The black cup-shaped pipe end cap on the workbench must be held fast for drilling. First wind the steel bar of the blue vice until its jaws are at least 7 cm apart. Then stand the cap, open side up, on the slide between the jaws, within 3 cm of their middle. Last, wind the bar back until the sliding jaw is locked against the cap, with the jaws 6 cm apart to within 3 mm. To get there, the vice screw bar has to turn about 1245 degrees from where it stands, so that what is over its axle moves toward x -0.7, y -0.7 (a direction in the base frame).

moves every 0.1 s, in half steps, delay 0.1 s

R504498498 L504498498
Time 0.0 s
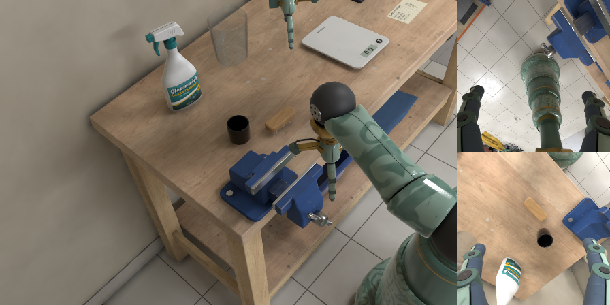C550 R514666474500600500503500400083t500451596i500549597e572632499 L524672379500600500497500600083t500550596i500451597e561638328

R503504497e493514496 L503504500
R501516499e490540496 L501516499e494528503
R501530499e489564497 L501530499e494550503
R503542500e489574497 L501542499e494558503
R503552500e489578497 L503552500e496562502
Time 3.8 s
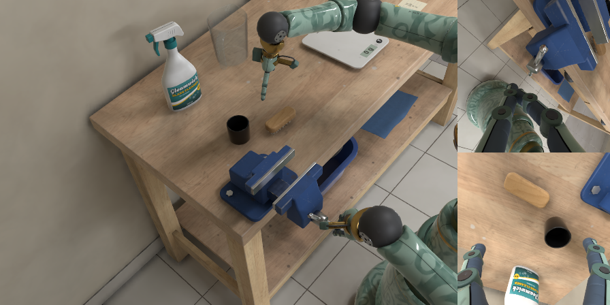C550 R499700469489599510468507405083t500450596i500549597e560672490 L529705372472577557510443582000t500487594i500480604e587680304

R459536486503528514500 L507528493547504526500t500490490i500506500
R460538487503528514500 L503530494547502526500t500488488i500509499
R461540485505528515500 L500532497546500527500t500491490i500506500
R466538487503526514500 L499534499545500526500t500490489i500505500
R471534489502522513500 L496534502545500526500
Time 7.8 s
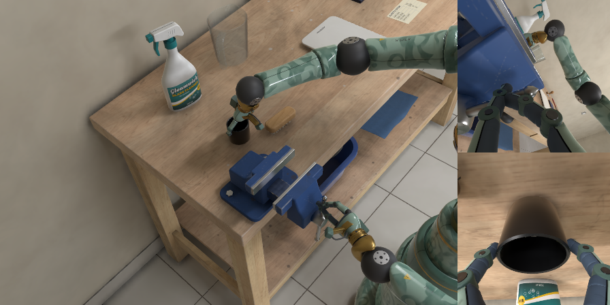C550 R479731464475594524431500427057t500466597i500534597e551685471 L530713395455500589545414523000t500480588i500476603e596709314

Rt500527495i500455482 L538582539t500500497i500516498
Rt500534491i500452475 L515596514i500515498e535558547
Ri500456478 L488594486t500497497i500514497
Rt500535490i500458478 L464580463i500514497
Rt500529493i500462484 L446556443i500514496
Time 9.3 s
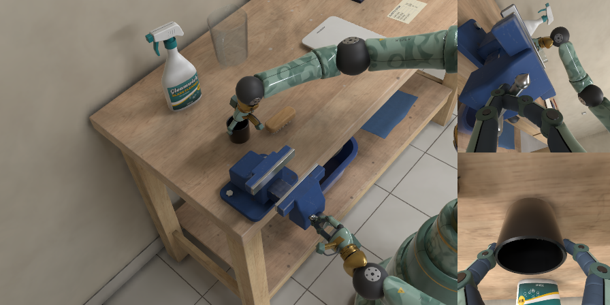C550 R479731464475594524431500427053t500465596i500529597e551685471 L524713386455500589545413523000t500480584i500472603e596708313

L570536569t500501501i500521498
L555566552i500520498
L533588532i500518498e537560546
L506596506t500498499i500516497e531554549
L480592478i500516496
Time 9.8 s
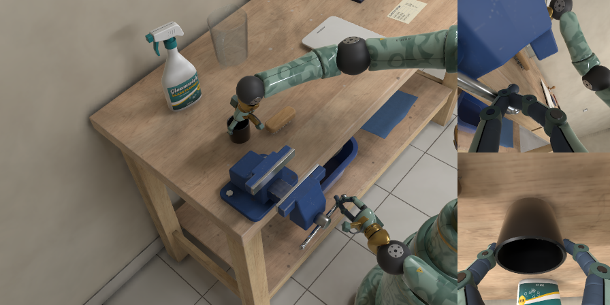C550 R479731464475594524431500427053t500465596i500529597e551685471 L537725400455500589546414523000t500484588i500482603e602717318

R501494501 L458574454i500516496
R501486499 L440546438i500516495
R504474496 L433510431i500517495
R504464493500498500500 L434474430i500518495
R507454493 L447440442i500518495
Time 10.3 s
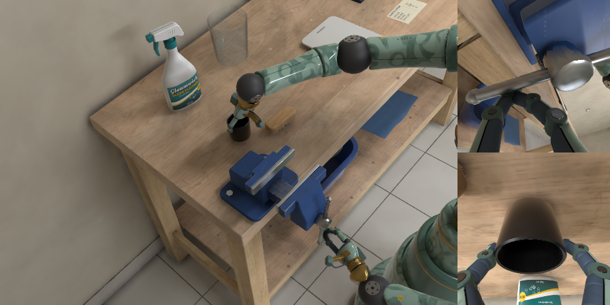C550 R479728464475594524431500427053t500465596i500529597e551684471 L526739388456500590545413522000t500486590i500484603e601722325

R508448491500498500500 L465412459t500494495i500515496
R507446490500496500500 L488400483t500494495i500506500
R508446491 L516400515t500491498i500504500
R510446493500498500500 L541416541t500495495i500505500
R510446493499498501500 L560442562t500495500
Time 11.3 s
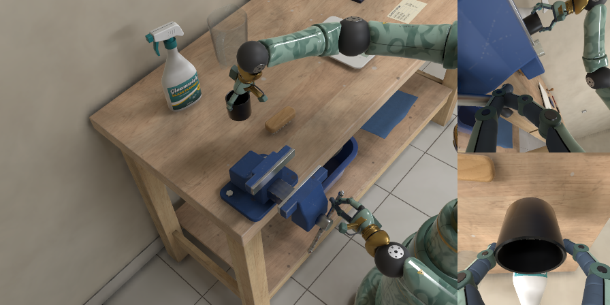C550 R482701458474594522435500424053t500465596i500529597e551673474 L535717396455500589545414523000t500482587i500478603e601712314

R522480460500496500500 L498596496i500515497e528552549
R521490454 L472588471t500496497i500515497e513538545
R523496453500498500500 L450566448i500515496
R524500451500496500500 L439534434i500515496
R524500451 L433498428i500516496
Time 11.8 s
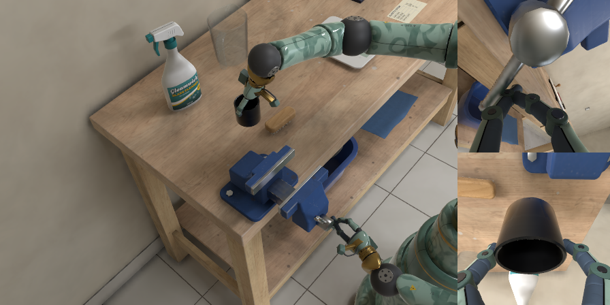C550 R488696446473594521438500422053t500465596i500529597e550672472 L533738393456500590545414522000t500487591i500485602e606723325

R524498451500498500500 L439462434i500517495
R526498453500498500500e495496487 L452430446t500495496i500516496
R526498453500496500500e495492487 L471408467t500494494i500509499
R526496453e494490483 L497398494t500491498i500505500
R526498455500498500500e494488480 L523406525t500491498i500504500
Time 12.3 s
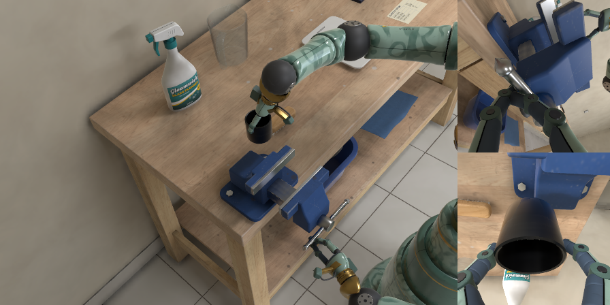C550 R495696431472594521440500420053t500465596i500529597e548672468 L520725378455500589544413523000t500483588i500480603e598714316

R527498457500496500500e494484480 L547422550t500496495
R527498457e492480476 L563450565t500502498i500513499
R526498455500498500500e495482476 L571486573t500505500i500515500
R526498455499496501500e494486472 L570524572i500520499
R527498457e495486473 L561556561i500522498
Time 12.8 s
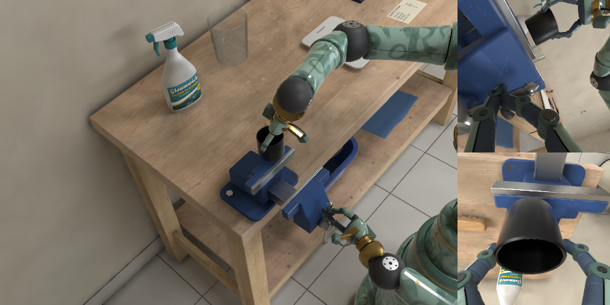C550 R501696420472594520442501418053t500465596i500529597e547668464 L531713390454500589545414523000t500479585i500471603e600709312

R527498457500498500500e493486466 L544574541
R523498458500498500500e496484469 L520578519i500515497
R517498464499498499500 L503568503i500515497
R513500474499498499500 L494552494i500515497
R509500484500498500500 L493534493i500512498
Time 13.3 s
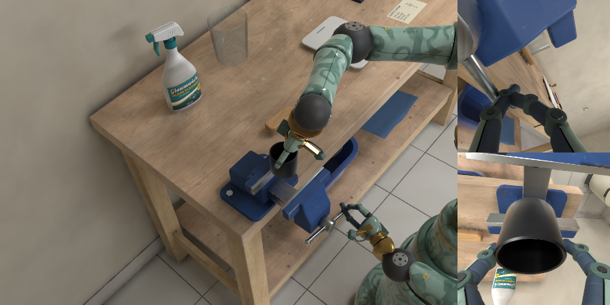C550 R507696408471594519444500417053t500465596i500529597e546664456 L540730398455500589545414523000t500485589i500482603e608720321

L497516497t500496497i500508499
Li500504499
Li500503499
Li500504499
Li500506499
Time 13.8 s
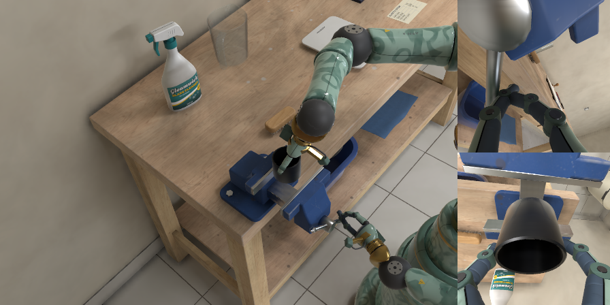C550 R508696406471594519445500417053t500465596i500529597e546664455 L539734397455500589545414522000t500484589i500481603e609722323

Lt500497498i500508499
R504504498 L503494503i500509499
R506518494 L507480507i500511498
R506534494 L510460510i500507499
R506544497 L507438507i500505499
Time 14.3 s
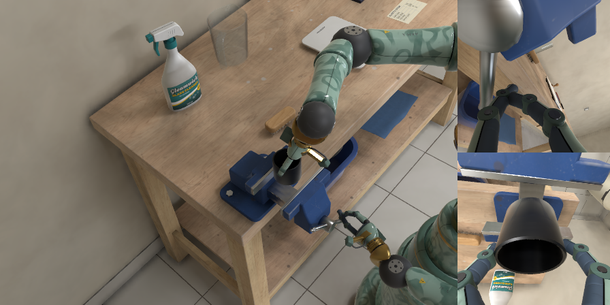C550 R508698405471594519445500417053t500465596i500529597e546665454 L539733398455500589545414523000t500484588i500480602e609722322

R503548500 L496424496
R501550501 L480420478i500505500
R503542503 L466432463
R503530503 L455454452
R504520501 L456476453t500499499
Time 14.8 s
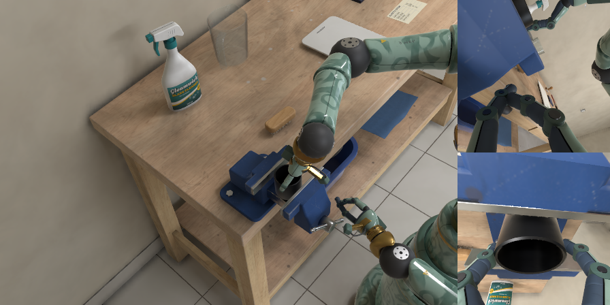C550 R508711404471594519445500417053t500465596i500529597e546672454 L535714393455500589545414523000t500483588i500479603e602710313

R503514503 L467492466
R503508503 L481500479
L493502493
R501500501 L499500499
hold
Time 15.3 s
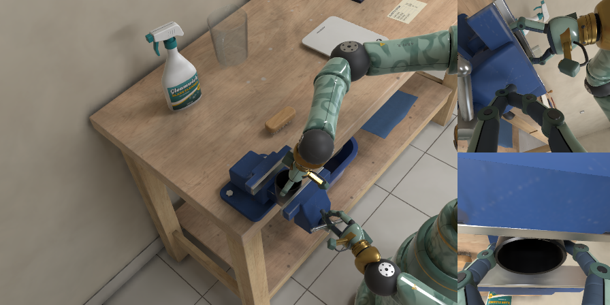C550 R508715404471594519445500417053t500465596i500529597e546674454 L527712385455500589545413522000t500483588i500479603e600709312

hold
Rt500510500i500487498
Rt500501500i500499500
Rt500498500i500502500 L503498503
Rt500496500i500504500
Rt500492500i500510500
Rt500492500i500512500
Rt500497500i500508500
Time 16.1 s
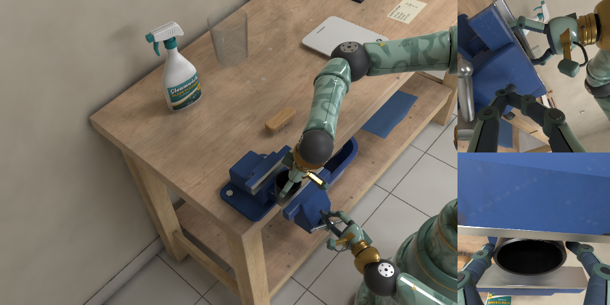C550 R508715404471594519445500417067t500458596i500536597e546675454 L527712385455500589545413522000t500483588i500479603e600709312

Rt500501500 Lt500497498
Lt500497498
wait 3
L497502497
L490508488t500498498
L480518478e492506509
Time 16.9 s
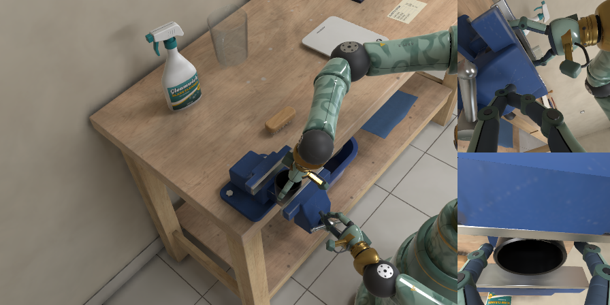C550 R508715404471594519445500417073t500458596i500541597e546675454 L526712384455500589545414522000t500483588i500479603e600709312

L472536474e488514516
L474556475
R501500501 L478582482i500505499
R501498501499500499500 L497594500i500506499
R503498503497498497500 L522594526i500507499
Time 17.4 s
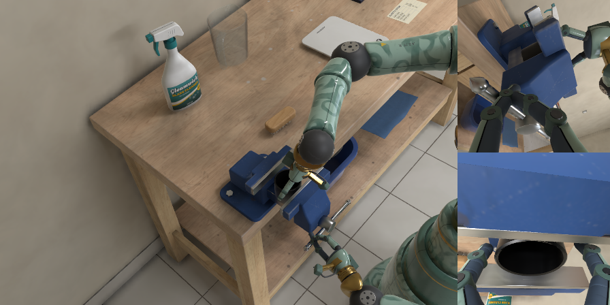C550 R508715404471594519445500417073t500458596i500541597e546675454 L521727378455499589545414522000t500485590i500482603e598715318

R502498504497498494500 L544574550i500508499
R500496506497498494500 L563546568i500509498
R502496507496496493500 L571512576t500496496
R502496507494496494500 L570472574t500493499i500506499
R499498507493496493500 L555438564t500493500i500509499
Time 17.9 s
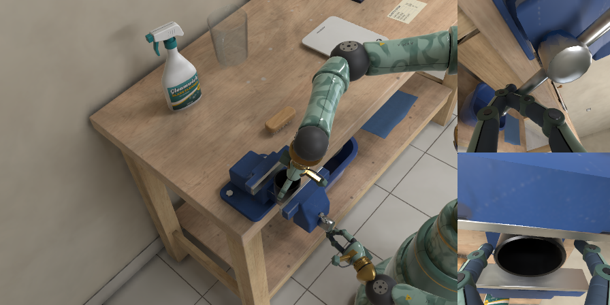C550 R508715405476596515447500415073t500458596i500541597e546675455 L533739392455500589545414523000t500481586i500478603e606723325

R499498507494496492500 L537414543i500513499
R499498507495496490500 L512402519t500499501i500514499
R499498507495496490500 L484400493t500501501i500514500
R499498507494496492500 L459416467t500507501i500519499
R500498506496496493500 L441442446t500505499i500522498e468462478
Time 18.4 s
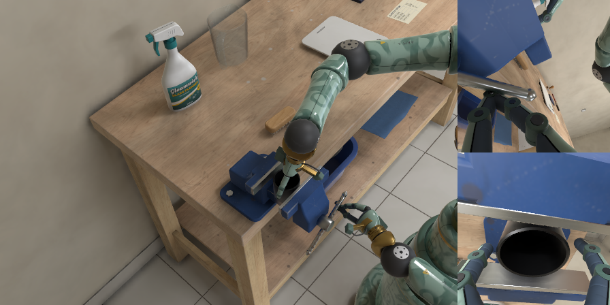C550 R507715406484598509450500413073t500458596i500541597e546675457 L537717396455501589544413523000t500473584i500469602e602713315

R499498504496496493500 L430474437i500524497
R499498504496496493500 L427510434t500499502
R499498504496498493500 L438546447t500499500i500517497
R497498506497498494500 L455576466t500498498i500516497
R499500504498498496500 L479592491t500499497i500518496
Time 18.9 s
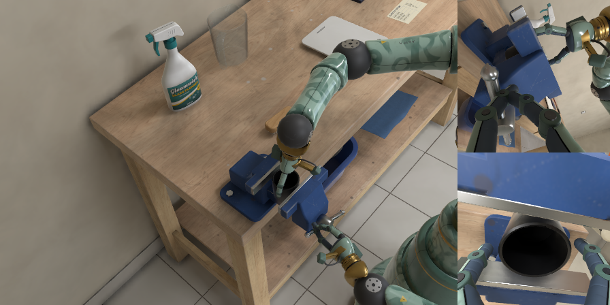C550 R507714407490599505453500412073t500458596i500541597e546675457 L521720380455500589544413522000t500483590i500481602e598711314

L506594517i500518496
R502498504499500499500 L529582542
L554560562i500515497
L568526573i500515497
L576492577t500494495i500505500
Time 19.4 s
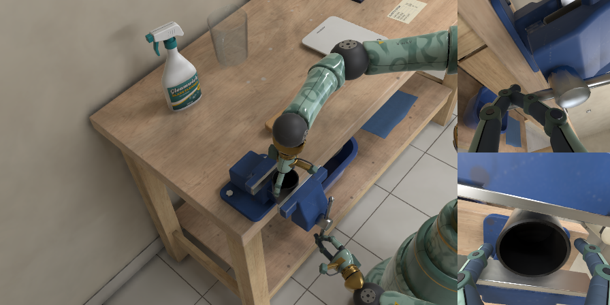C550 R506715407492600504454500411073t500458596i500541597e546676457 L528740389455500589545414523000t500485589i500482602e603723325

L567456569t500491497i500503500
R503498503 L548424554t500491497i500504500e491472466
L523406530t500493498i500507500
L500400503t500498499i500512499
L475408477t500499500i500513500
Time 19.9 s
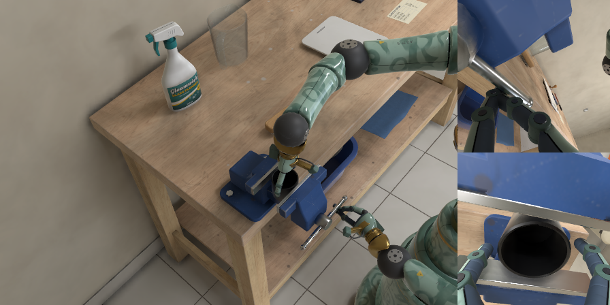C550 R506714407492600504454500411073t500458596i500541597e546676457 L538724399455500589544413523000t500474585i500469602e604718319

L452428455t500502502
L435458441t500501501i500516500
L427494434t500504499
L432530438t500503498i500519497
L446564452t500500496i500517497
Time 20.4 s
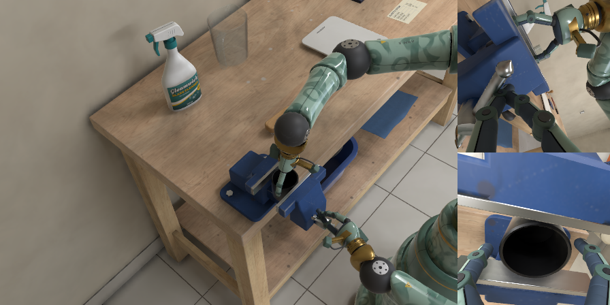C550 R507714407492600504454500411073t500458596i500541597e546676457 L524714385455500590544413522000t500482590i500478603e597709313

L470586474t500498496i500514497e493536537
L496596499i500513497
L522590523i500514497
L547574550i500514497
L560548565i500516496
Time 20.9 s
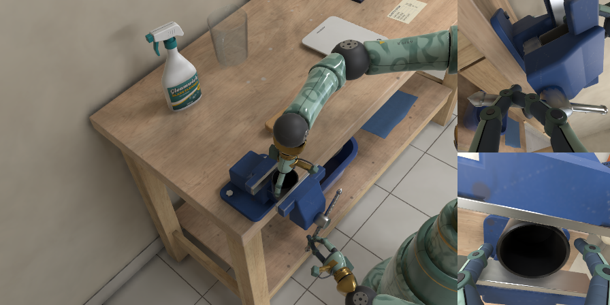C550 R506715407492600504454500411073t500458596i500541597e546676457 L522737385455500589545414523000t500486590i500483602e599720324

L564520569t500495495i500512498
L555494561t500494495i500506500
L544480547t500491498i500504500
L532474533t500491498i500505500
L519476524t500492497i500507499
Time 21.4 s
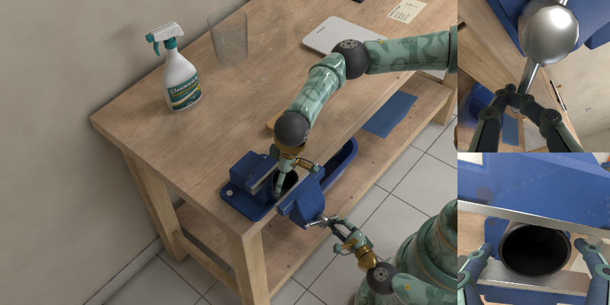C550 R507714407492600504454500411073t500458596i500541597e546676457 L534738397455500589545414523000t500480589i500477603e604723325

L512484517t500496498
Lt500503497
Lt500504498i500514498
Li500510499
Lt500501499i500507500
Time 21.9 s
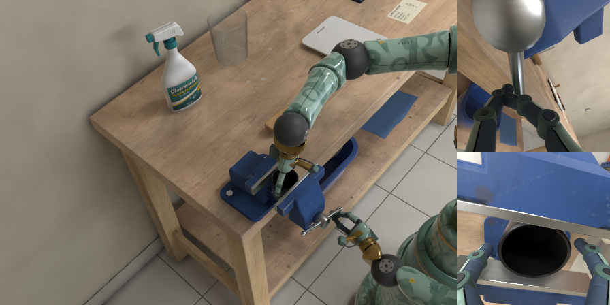C550 R506714407492600504454500411073t500458596i500541597e546676457 L536735399455500589545414523000t500481587i500477602e605722324

Lt500499499i500505500
Lt500498498
Rt500512500i500490499 Lt500495500
Rt500513500i500489499 Lt500497497
Rt500511500i500489500
Ri500490500 Lt500501498
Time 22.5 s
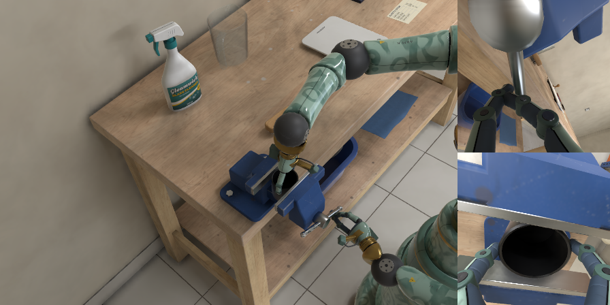C550 R506714407492600504454500411056t500467596i500534596e546676457 L536735399455500589545413522000t500480587i500476602e605722324

Rt500517498i500470495 Lt500501500
Rt500531492i500455482
Rt500534489i500453478 Lt500499499
Rt500537486i500453474
Rt500535488i500455477
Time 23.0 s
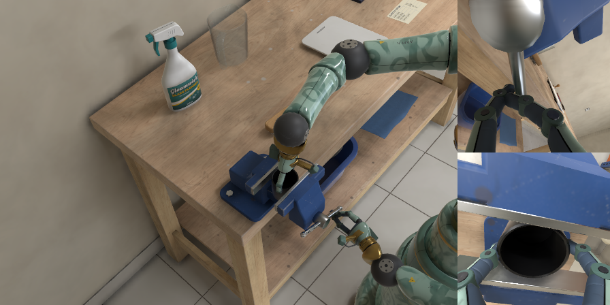C550 R506714407492600504454500411051t500468596i500530597e546676457 L536735399455500589545413522000t500481587i500477602e605722324

Rt500531491i500458482 Lt500499500
Rt500527493i500462486
R503500503t500524495i500466489 Lt500499499
R503500503500504500500t500523496i500468491
R501500501500512500500t500522496i500469491
R501500501500518500500t500521496i500469492
R501500501500522500500 Lt500501500
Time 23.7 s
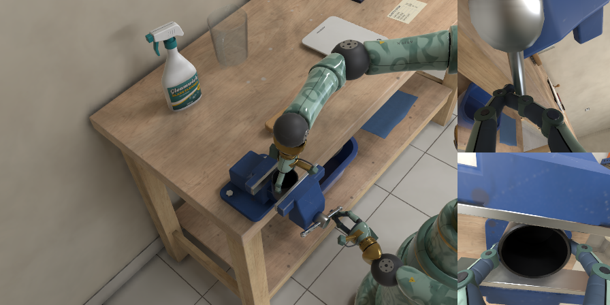C550 R506715407492600505448500414052t500469596i500532597e546676457 L536735399455500589545413522000t500481587i500477602e605722324

R504502501500522500500 Lt500500499
R504502501500522500500e500494497 Lt500499500
R501500501500522500500
R501500501500522500500 Lt500498499
R503500503500522500500 Lt500495500
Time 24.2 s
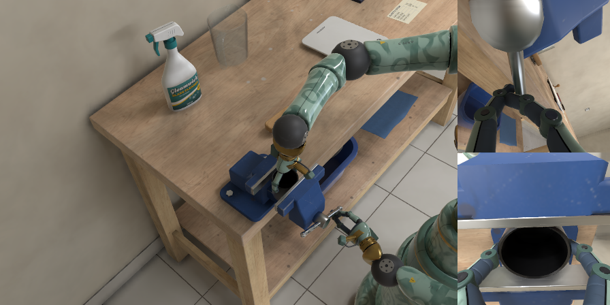C550 R506715407494600506432500427052t500469596i500532597e546675456 L536735399455500589545413522000t500481587i500477602e605722324

R503500503499522501500
R501500501499522501500 Lt500496500
R501500501500522500500 Lt500502498
R503500503500520500500 Lt500503499
R503500503500516500500t500523496i500467491 Lt500503499
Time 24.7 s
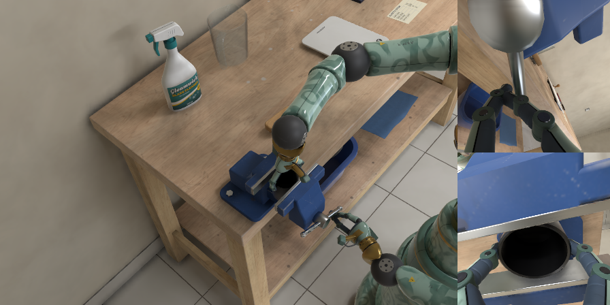C550 R506715407495600507419500441053t500468596i500532597e546675455 L536735399455500589545413522000t500479588i500475602e605722324

R502498504500494500500
R500498506 Lt500499499
Lt500498498
Lt500498498
Lt500495500
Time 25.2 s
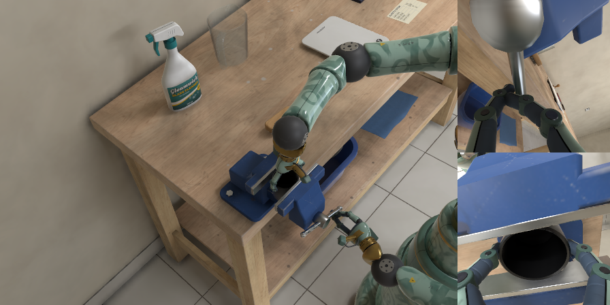C550 R507715406495600507420500440052t500468596i500531597e546675455 L536735399455500589545413522000t500481587i500477602e605722324

R503498503 Lt500499499
Lt500501499
Lt500502499
hold
R503498503
Lt500499499
Lt500498499
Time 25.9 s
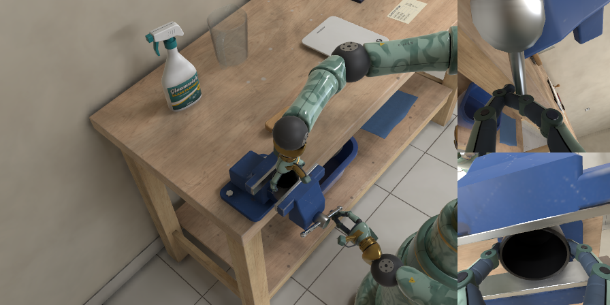C550 R507715406495600507420500440052t500469596i500531597e546675455 L536735399455500589545413522000t500481587i500477602e605722324

Lt500495500
Rt500516498i500477496 Lt500499499
Rt500505500i500493500 L503496503t500501499
Rt500499500i500501500 L506492506
Rt500497500i500503500 L509486508
Rt500494500i500505500 L509480511t500500501
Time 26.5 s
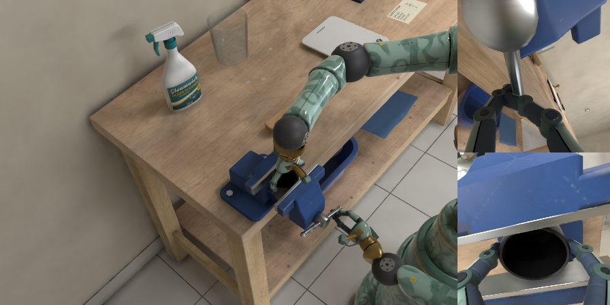C550 R507715406495600507420500440055t500467596i500533597e546675455 L536734399455500589545413523000t500480586i500476602e605722324

Rt500490500i500511500 L507478510t500500501
Rt500492500i500507500 L507480507t500497502
Rt500497500 L506488506t500497502
Lt500500499
Lt500502499
